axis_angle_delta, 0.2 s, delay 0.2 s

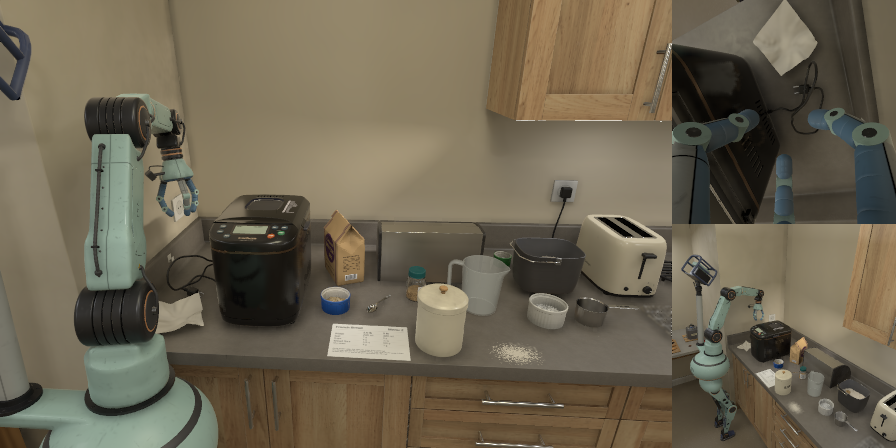R 457 68 293, -16 -13 -98, 75 63 -21, 56, tips 0 -36 147, 31 18 147, -31 18 147. Base. Camera -655 -469 699, 93 7 -37, 7 -100 -1

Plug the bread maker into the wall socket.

position: 0.2 0.7 -4.4; rotation: -0.01 -0.01 1.00 17.2; gripper: 5.6; thumb: 0.0 0.1 0.0; index: 0.0 0.0 0.0; middle: 0.0 0.0 0.0
base: 0.0 0.0 0.0
